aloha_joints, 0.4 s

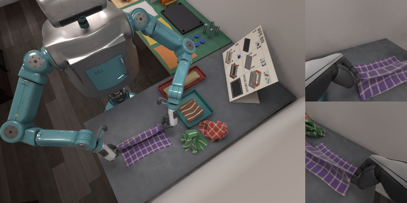R joints 60 51 -77 110 51 -58 69, 456 -163 867, -24 31 -92, 97 1 -25, 0, tips 16 43 123, 17 53 124, 7 45 63. L joints 44 44 -58 105 51 -55 66, 476 121 871, -20 -53 -82, -97 -1 25, 0, tips 10 -43 122, 17 -49 123, 6 -45 63. Torso joints 334. Base. Camera 719 -42 1781, -40 19 -90, 52 86 -5
[0.773, 0.772, -1.004, 1.828, 0.898, -0.954, 1.148, 0.00, 0.010, -0.043, 0.122, 0.017, -0.049, 0.123, 0.006, -0.045, 0.063, 1.044, 0.891, -1.339, 1.916, 0.883, -1.013, 1.212, 0.00, 0.016, 0.043, 0.123, 0.017, 0.053, 0.124, 0.007, 0.045, 0.063, 0.334, 0.000, 0.000, 0.000]

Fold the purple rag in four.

[0.820, 0.685, -1.021, 1.627, 0.990, -0.948, 1.032, 0.00, 0.018, -0.063, 0.113, 0.021, -0.031, 0.113, 0.006, -0.045, 0.063, 1.056, 0.805, -1.344, 1.728, 0.974, -0.986, 1.105, 0.00, 0.018, 0.063, 0.113, 0.021, 0.032, 0.114, 0.007, 0.045, 0.063, 0.334, 0.000, 0.000, 0.000]
